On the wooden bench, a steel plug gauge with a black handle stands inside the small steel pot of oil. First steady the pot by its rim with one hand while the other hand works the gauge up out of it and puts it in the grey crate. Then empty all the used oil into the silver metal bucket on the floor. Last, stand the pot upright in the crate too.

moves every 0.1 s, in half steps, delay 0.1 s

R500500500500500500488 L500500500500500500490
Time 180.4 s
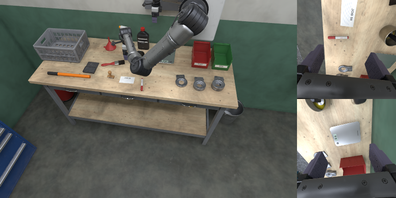C552 R503693611500600500518500598094e582661624 L452713522500600500518500598094e481671445

R507508490498500506500e518496499 L510504507500506502500
R519520475495502514466e544486496 L527512517502514504472
R534536458491504520500e573492476 L548520530504522506500
R545548442487506529460 L562526541506530508467
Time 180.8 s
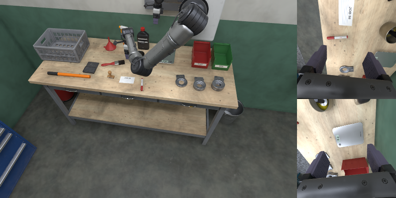C552 R506696608493600498518504598081e587659623 L456715524498600501525499597077e482672446

R551552433486506535462 L570530544506536510500
R551552433486506535461 L574532544506536510476
R543542446488506531500 L562524541506530510500
R532530460491504522500 L544518530504522508500
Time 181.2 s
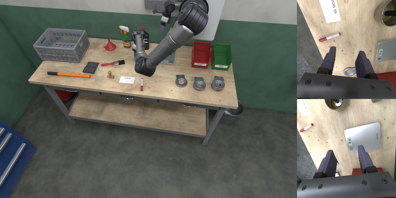C552 R516707594469594488520519596045e610661607 L471721534492599507549498587041e487675450

R519518477495502514500 L523510517502514504500
L508504508
hold
hold
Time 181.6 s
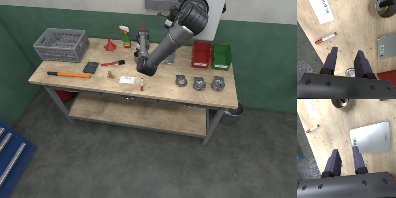C552 R520710590460591485520524595029e620660598 L476723538490599509556498583039e489676452

hold
B501500498
B504500493
B509500485
B514501477
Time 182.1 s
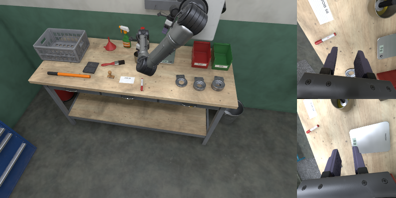C552 R520710590460591486521524595029e620660598 L476723538490599509557498582039e488676453

B519501470
B523501463
B528503456
B532504450
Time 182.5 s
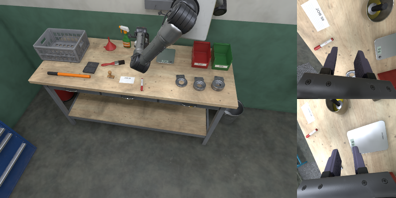C552 R521710594459591489527524593029e621660593 L473723545491599510563498578039e477676461

B537505444
B541508439
B545511434
B547514430
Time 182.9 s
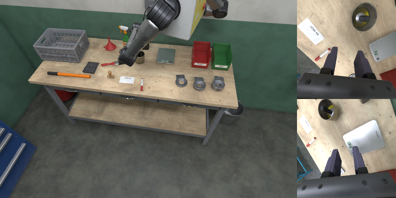C552 R522710601458591496544524587029e620660583 L466723563493599512576498565039e456676477

B550518426
B553522423
B554526420
B553530419
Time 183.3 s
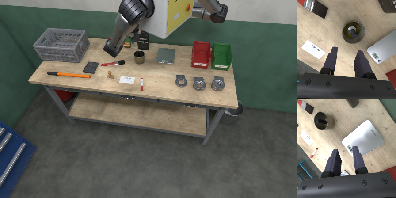C552 R522710606458591506562524575029e614660566 L458723580495599513588498547039e430676499

B551534418
B550537418
B547540418
B543542420
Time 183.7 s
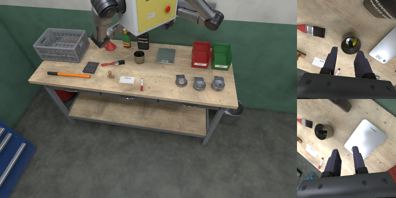C552 R520710604461591516579524556029e599660543 L452723596499599514597498523039e404676525

R500502496 B540543421
B536544423
B530544426
L500500498 B525542430
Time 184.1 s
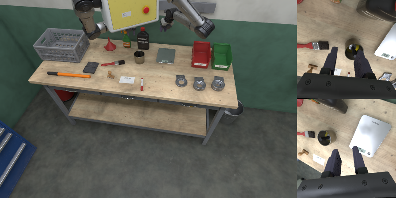C552 R517710598466591525590524536029e578660519 L449723606502599514600498498039e385676548

B522539435
B518537440
B514534445
B511529450
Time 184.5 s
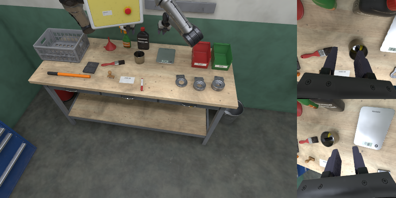C552 R513710588472591532596524517029e557660498 L448723610505599513598498478039e373676566

B508525457
B506522464
B505518471
B503513478
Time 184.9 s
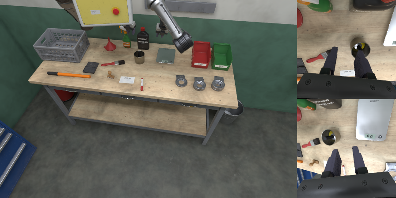C552 R510710579476591535597524503029e541660484 L449723609507599512594498465039e369676577

B501508485
B501504492
hold
hold
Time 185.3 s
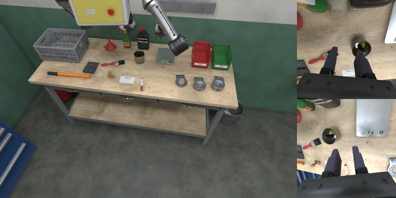C552 R509710575478591536597524498029e536660479 L449723609507599512592498460039e368676580

hold
hold
hold
R498502500 L500502498
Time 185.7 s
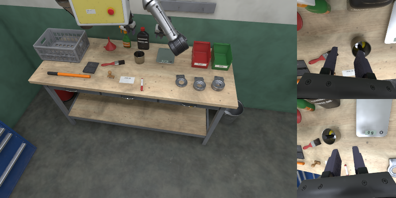C552 R509710576478591536597524498029e536660479 L449723609507599512592498460039e368676580

R490516505496498502500 L499512490506508496500
R481534511492496506500 L497526480510516492500
R469554518488494509500 L494542466515522487500
R461570520485490511500 L498552458521528483500
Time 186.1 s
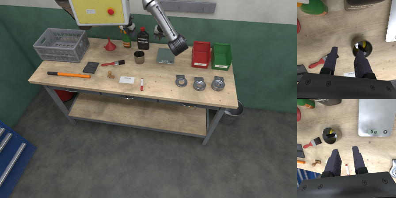C552 R506715577475591532596527499029e535662482 L449727606513598516588496453039e365678579

R455578520481488511500 L500556454523532481500
R455578522481486511500 L504554454523534479500
R453576524481482513500 L508550454523534479500
R451574523481480513500e476544573 L510546453525532481500
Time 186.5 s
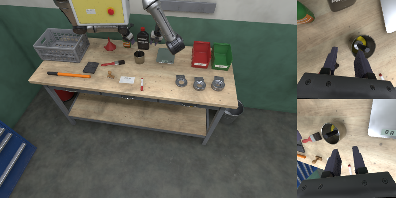C552 R496733582464592516593535505029e533672495 L449739596532591527573495432039e356682571

R453570522481478511500e472540574 L514540455523532481500
R455564520483478511500e474534573 L514536457521528481500
R467548518486480509500e477524559 L514526469517522485500
R477532511490486506500 L511516475511516489500
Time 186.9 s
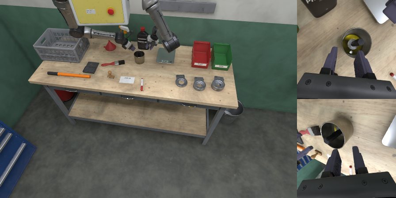C552 R486748587455589497588545514029e528680512 L452748587551580533556499417039e352685564

R488516507494492504500 L505508490
hold
R502500500 L502500500
L502498500500500500500
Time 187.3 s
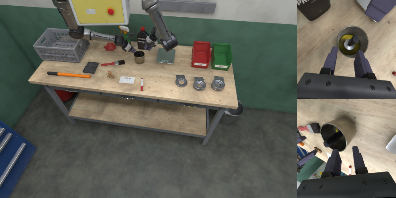C552 R483751588453588491586548517029e525683518 L454749585555577533551500414039e352685561

L500500500
hold
hold
R500502500
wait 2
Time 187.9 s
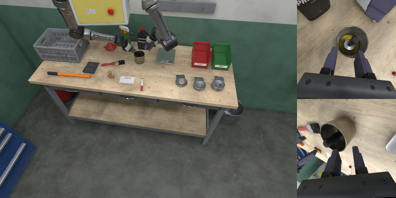C552 R483751588454588491586547517029e525683518 L454749585555577533551500414039e352685561

hold
R497498486 L501498484
R495498474500502498500 L505498472
R487512483 L521512481500500498500
R478528503 L536526508e544506504
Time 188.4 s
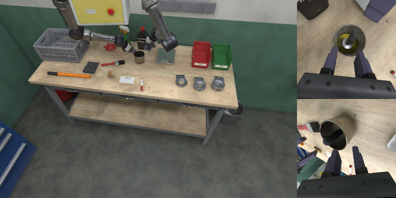C552 R483751586454588491587547517029e525682515 L454749582555577533551500414039e352686559

R479536517 L539532520
R481536515 L533532518
R487532511 L527530513
R488528507 L523526513
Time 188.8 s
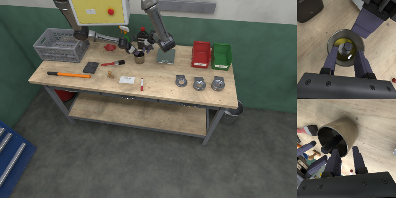C552 R478758587454588491587547516029e520685518 L462756584556576533551500414039e362687560

R490526503 L519524511
R492522500 L514520509
L508512506
R500502500
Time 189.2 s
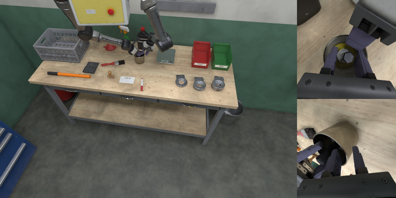C552 R476764588454588491587547516029e517687521 L466761587556576533551500414039e369687559

hold
R500500500500500500497
hold
L500500500
R500500500500500500497
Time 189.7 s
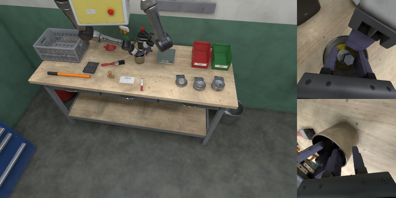C552 R476764588454589491587547516026e517687521 L466761587556576533551500414039e370687559

hold
R500500500500500500497
hold
R500500500500500500497
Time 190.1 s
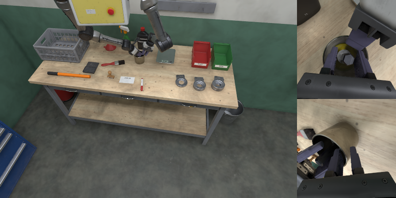C552 R476764588454589491587547516020e517687521 L466761587556576533551500414039e370687559

hold
R500500500500500500497
hold
R500500500500500500497
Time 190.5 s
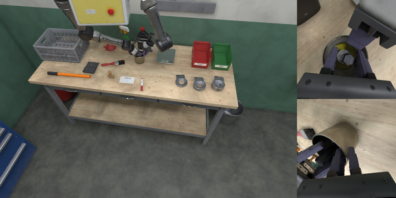C552 R476764588454588491587547516014e517687521 L466761587556576533551500414039e370687559

hold
R500500500500500500497
hold
hold
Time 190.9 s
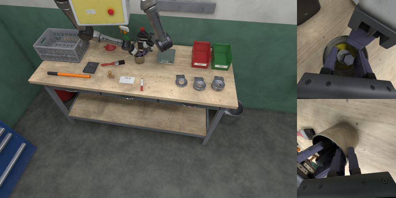C552 R476764588454589491587546516012e517687521 L466761587556576533551500414039e370687559

hold
hold
L500502500
hold
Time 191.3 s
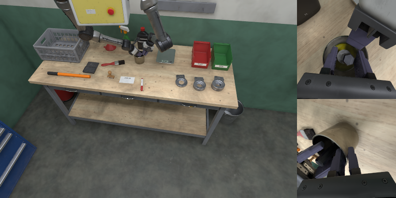C552 R476764588454589491587546516012e517687521 L466761587556576533551500414039e370687559

hold
hold
L500500500500500500460
hold
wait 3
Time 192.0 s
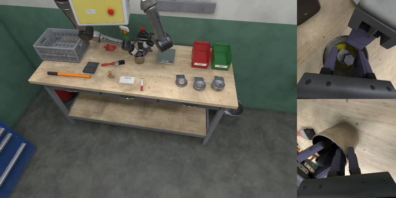C552 R476764588454589491587546516012e517687521 L466762587556576533551500414037e370687559

hold
hold
hold
L498488500
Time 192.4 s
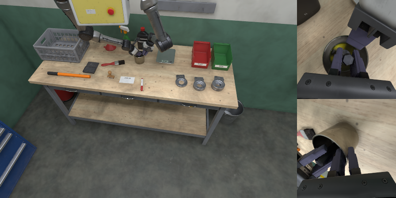C552 R476764588454589491587546516012e517687521 L466762587556576533551500414020e370687559

L496464500
L496440500
L494426500e463488526
L492422498e465488528
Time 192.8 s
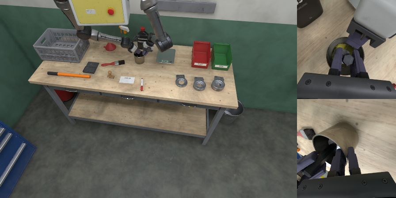C552 R476764588455589491587546516012e517687521 L465753586555577533551500414020e366687561

R500500500 L492422498
L488424501
L478422505500498500500
L457432514500492500500
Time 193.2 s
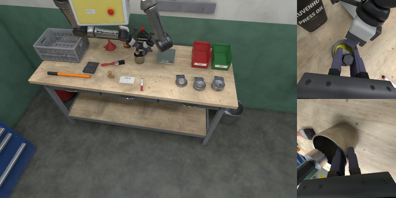C552 R476764588455589491587546516012e517687521 L462736586555577533552500414020e358684566

L433448523500488498500e432484507
L414464532502484498500e420480504
L404472539502482500500
L402476537500482500500
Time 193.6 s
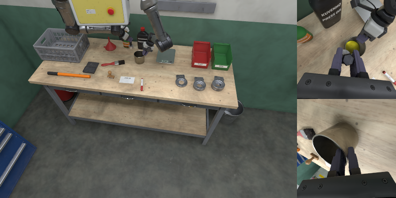C552 R476764587455589491587546516012e517687521 L449727591552577537558500419020e344681568

L400478535500482500500
L398480535500482500500
L400480537500482500500e421464490
L400480537502482500500e423458492
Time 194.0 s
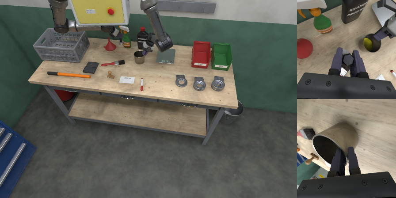C552 R476764587455589491587546516012e517687521 L424721599546577545570500429020e326675565

L400480537502484500500
L400480535500484500500
L400480537500482500500
L400482535500482500500
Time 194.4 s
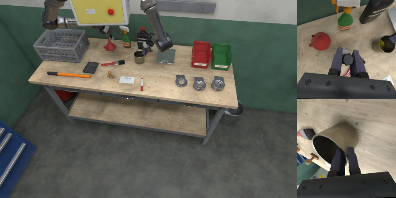C552 R476764587455589491587546516012e517687521 L405718606540577550578500437020e309665562

L398484535500484500500
L398484535500484500500e443442483
L398486537500484502500e449442485
L398486535502484502500e455446480
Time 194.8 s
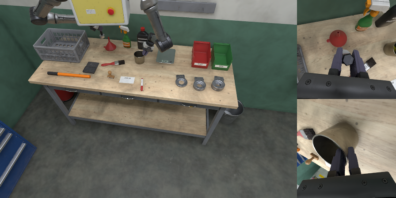C552 R476764587455589491587546516012e517687521 L382714614534577554585499448020e296654557

L398486535502484500500
L396486535500484500500
L398486535500486500500
L398488535500486500500
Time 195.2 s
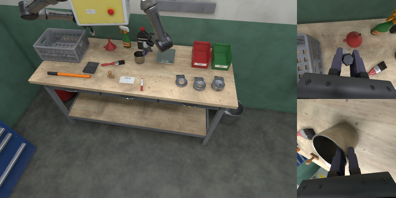C552 R476764587455589491587546516012e517687521 L359712621527577558591500458020e286642552

L398488535500484502500
L396488535502484502500
L398488535502486500500
L398492533500486500500
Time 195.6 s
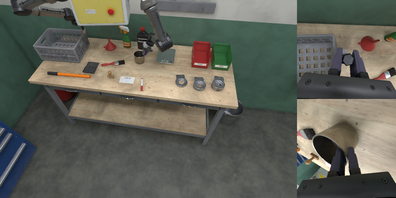C552 R476764587455589491587546516012e517687521 L334710630519577561595500470020e281633548

L398496533500486502500
L404510533500486502500e496482508
L411530531500486500500
L429550524500490500500
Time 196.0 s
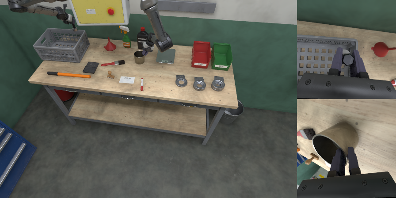C552 R476764587455589491587546516012e517687521 L312711637513577563598500480020e279627548

L451570515500494500500
L472582507500496500500
L488588501
L496588498
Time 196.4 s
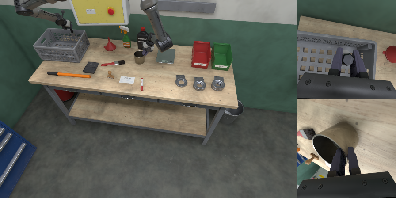C552 R476764587455589491587546516012e517687521 L302727641510576564599500485020e283635552

L500590498
L502588498
L504586498
L504574496
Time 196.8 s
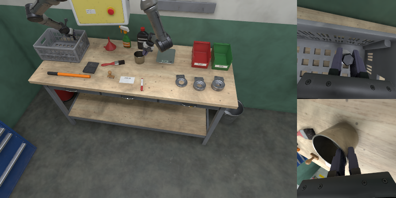C552 R476764587455589491587546516012e517687521 L302745641510576564599500485020e292648557

L502554498
L500538498
L500526500
L502516500
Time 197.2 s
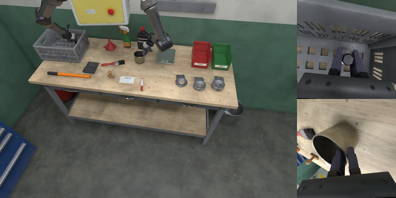C552 R476764587455589491587546516012e517687521 L302759640510577564599500485020e301657561

L500504500
hold
hold
L500496500500500500500
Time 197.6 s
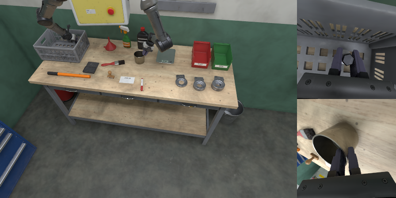C552 R476764587455589491587546516012e517687521 L302760640510576564599500485020e303659562

hold
hold
hold
hold
